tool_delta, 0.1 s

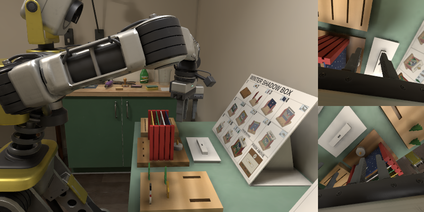R 79 250 723, -5 100 2, -42 -1 -91, 24. L 115 295 872, -1 100 0, 100 1 5, 45. Base. Camera 409, 1 29 96, 100 -2 0

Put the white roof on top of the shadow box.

R513528494500501518500 L463525517499500501500
